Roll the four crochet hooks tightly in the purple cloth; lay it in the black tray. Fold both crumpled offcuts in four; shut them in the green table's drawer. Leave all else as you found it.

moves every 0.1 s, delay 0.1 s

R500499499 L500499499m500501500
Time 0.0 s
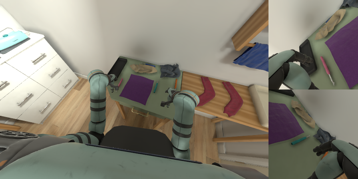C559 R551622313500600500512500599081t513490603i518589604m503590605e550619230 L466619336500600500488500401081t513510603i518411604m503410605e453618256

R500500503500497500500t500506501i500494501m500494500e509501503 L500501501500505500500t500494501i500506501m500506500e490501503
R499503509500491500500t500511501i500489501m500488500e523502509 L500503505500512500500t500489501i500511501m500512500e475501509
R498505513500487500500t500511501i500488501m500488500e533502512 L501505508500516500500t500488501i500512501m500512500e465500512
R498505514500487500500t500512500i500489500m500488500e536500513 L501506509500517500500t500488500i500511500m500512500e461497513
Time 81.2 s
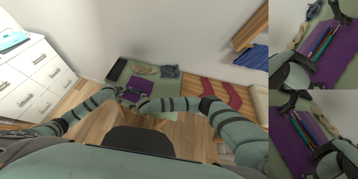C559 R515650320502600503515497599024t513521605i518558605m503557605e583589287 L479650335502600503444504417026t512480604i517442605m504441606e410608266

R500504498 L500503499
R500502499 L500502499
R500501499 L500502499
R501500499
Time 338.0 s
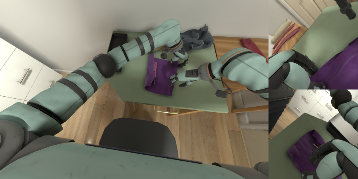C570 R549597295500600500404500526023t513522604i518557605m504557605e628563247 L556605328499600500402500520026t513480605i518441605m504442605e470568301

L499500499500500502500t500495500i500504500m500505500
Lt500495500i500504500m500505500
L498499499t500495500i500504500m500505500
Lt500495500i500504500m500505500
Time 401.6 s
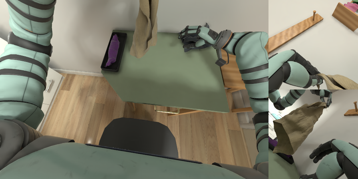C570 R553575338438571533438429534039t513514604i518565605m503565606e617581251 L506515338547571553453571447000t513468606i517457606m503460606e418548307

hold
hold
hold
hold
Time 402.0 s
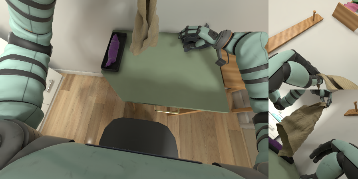C570 R553575338438571533438429534039t513514604i518565605m503565606e617581251 L506515338547571553453571447000t513468606i517457606m503460606e418548307

hold
hold
hold
hold
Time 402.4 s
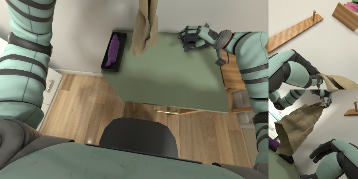C570 R553575338438571533438429534039t513514604i518565605m503565606e617581251 L506515338547571553453571447000t513468606i517457606m503460606e418548307

hold
hold
hold
hold
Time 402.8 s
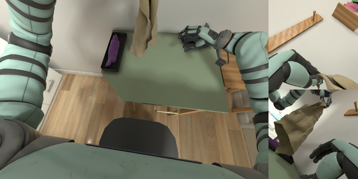C570 R553575338438571533438429534039t513514604i518565605m503565606e617581251 L506515338547571553453571447000t513468606i517457606m503460606e418548307

hold
hold
hold
hold
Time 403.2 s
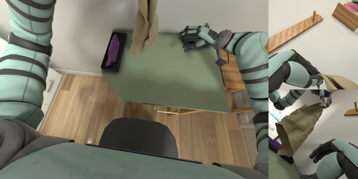C570 R553575338438571533438429534039t513514604i518565605m503565606e617581251 L506515338547571553453571447000t513468606i517457606m503460606e418548307

hold
hold
hold
hold
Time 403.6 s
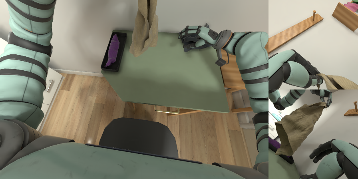C570 R553575338438571533438429534039t513514604i518565605m503565606e617581251 L506515338547571553453571447000t513468606i517457606m503460606e418548307

hold
hold
hold
hold
hold
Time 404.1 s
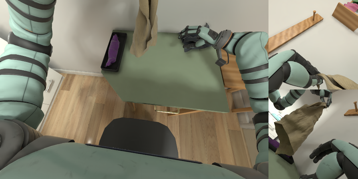C570 R553575338438571533438429534039t513514604i518565605m503565606e617581251 L506515338547571553453571447000t513468606i517457606m503460606e418548307

hold
hold
hold
hold
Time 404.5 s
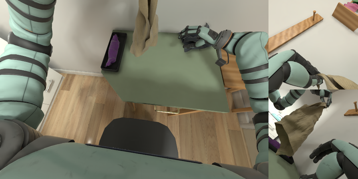C570 R553575338438571533438429534039t513514604i518565605m503565606e617581251 L506515338547571553453571447000t513468606i517457606m503460606e418548307

hold
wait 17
R500499498 L501498499
R503499492499502498500 L509500500
R505499485498503497500 L518501500
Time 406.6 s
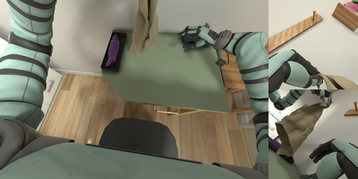C570 R553575337438571534438429534039t513514604i518565605m503565606e617581251 L507515338547571553453571447000t513468606i517457606m503460606e419548307

R507499481497504496500 L523501500
R507499481497504496500 L524502501
R506500482497504496500 L523503502
R506500482497504496500 L521503502
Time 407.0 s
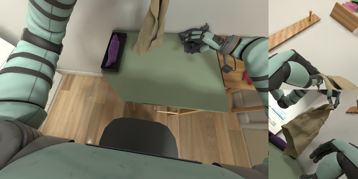C570 R557576330444576534436435541039t513514604i518565605m503565606e623577243 L517517339547571553453570447000t513468606i517457606m503460606e427548310

R506499482497504496500 L517505502
R505499482497504496500 L514508502500500500500
R505500482497504496500 L512509503499500501500
R506500482497504496500 L511510503
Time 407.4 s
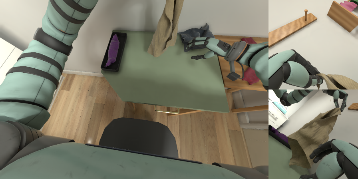C570 R560576322452581534435441548039t513514604i518565605m503565606e628571235 L525521341546571552452570447000t513468606i517457606m503460606e434550311

R507499482497504496500e510480483 L512509503
R506500482497504496500 L512509503499500500500
R506500482497504496500 L512509503499500501500
R504499483497504496500 L510511502
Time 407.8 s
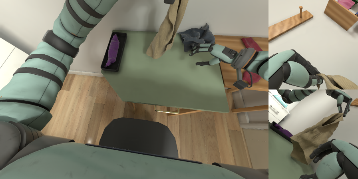C570 R563577315459585534435447555039t513514604i518565605m503565606e633562227 L531525343546573551452569445000t513468606i517457606m503460606e438552311

R500499489498503497500 L502515501499500501500
R495500495 L492518501498500502500
R493500499499501499500 L487520502497500502500
R493499499498501498500 L486520501497500502500
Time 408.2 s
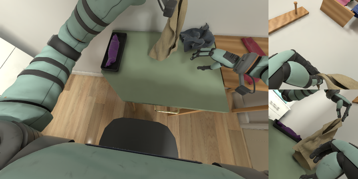C570 R563578311463587533436451558039t513514604i518565605m503565606e635556223 L531533344544575550450566444000t513468606i517457606m503460606e438556310

R493499499498502498500 L482519501497500502500
R493499499 L478517501498500502500
R493499498499501499500 L476516502498500503500
R493499498499502499500 L475516503497500503500
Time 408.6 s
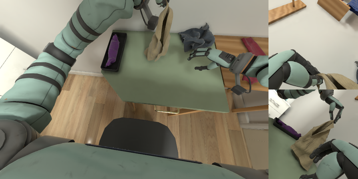C570 R561578311466588532436453561039t513514604i518565605m503565606e635552225 L523542345541578547448562442000t513468606i517457606m503460606e430561308

R493499499499502499500 L475516503497500502500
R493499499499501498500 L476517502497500502500
R493499499498501498500 L476517502497500502500
R493500498498502499500 L475516502497500503500
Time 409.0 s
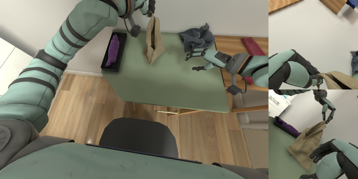C570 R558579311469590531436456563039t513514604i518565605m503565606e635551228 L513550346539581543446558439000t513468606i517457606m503460606e420564304

R493499498499502499500 L475517502497500503500
R493499499499501498500 L476518502497500503500
R493500499499501498500 L476518502497500503500
R493499499499502499500 L476518501497500503500
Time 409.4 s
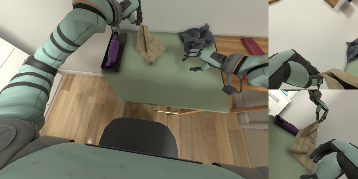C570 R556579311471591529437459566039t513514604i518565605m503565606e635553230 L502559347535585540444553437000t513468606i517457606m503460606e410566299

R494499498499502499500 L476517501497500503500
R494499498499502499500 L475517501496500503500
R493499499499502499500 L476518501496500503500
R494499499499501499500 L478517501497500503500
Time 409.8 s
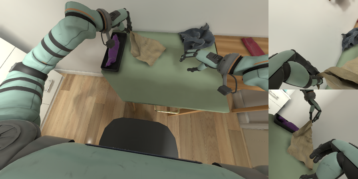C570 R553580310473592529439461569039t513514604i518565605m503565606e634555233 L491567348532588535441547434000t513468606i517457606m503460606e401567292

R496499499 L486510501498500502500
R499499499500500499500
R500499499
hold
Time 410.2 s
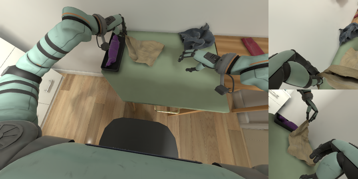C570 R552580310475593528439462569039t513514604i518565605m503565606e634556235 L487571348530590533440544433000t513468606i517457606m503460606e396566289

hold
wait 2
R499499500500499500500t500501500m500499500
R492502504499494498500t500502500
R485505509497488495500t500506500i500497500m500498500
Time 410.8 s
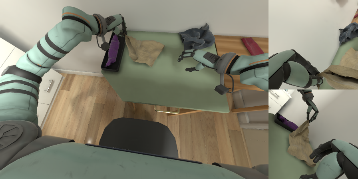C570 R552580311475593527437463568039t513514604i518565605m503565606e633556236 L487571348529590533440544433000t513468606i517457606m503460606e396566289

R481505512497485494500t500502500i500498500m500497500 L499499499
R481505513498485495500t500502500m500498500
R481505512498485495500t500506499i500496499m500497499
R481504511497485495500t500501500i500499500m500499500
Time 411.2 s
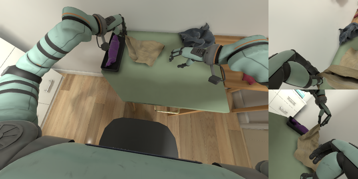C570 R544583316477596518421471554033t513517604i518564605m503562606e629558248 L487571348529590533440544433000t513468606i517457606m503460606e396566289

R481504511497485495500t500504500i500497500m500497500
R481505512498485495500t500497500i500500501m500500501
R481505512498485494500t500498500m500501500
R481505512498485494500
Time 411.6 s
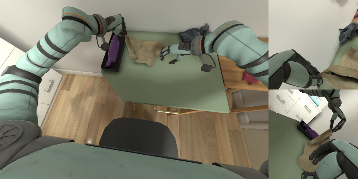C570 R536586321482598510408480535029t513519604i518561605m503560606e621561263 L487571348529590533440544433000t513468606i517457606m503460606e396566289

R481505512498485495500
R482506511497485495500
R482505511497485494500 L500498499
R482505511498486495500m500499500
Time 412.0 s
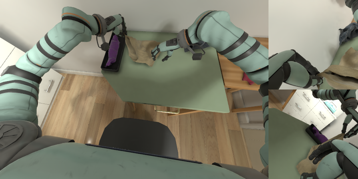C570 R528590326489599502401489513031t513518604i518562606m503562605e610561275 L487571348529590533440544433000t513468606i517457606m503460606e396566289

R486507508500489496500
R491509505500492496500
R494509504501494497500
R495509503501495497500
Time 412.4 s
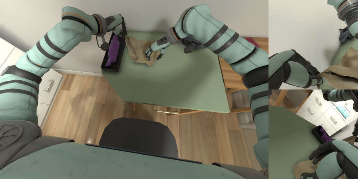C571 R522594330496600499400496497031t513518604i518562606m503561605e600561283 L487571348530590533440544433000t513468606i517457606m503460606e396566288

R495510503500495497500
R495510503500494497500
R497508502
R499507500
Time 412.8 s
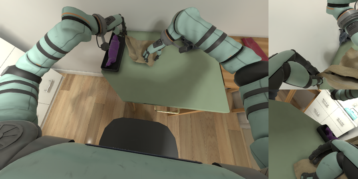C571 R520599332500600499401500489031t513518604i518562606m503561605e595562286 L487571348530590533440544433000t513468606i517457606m503460606e396566288

R500507499
R500506499
R500506499
R501507499
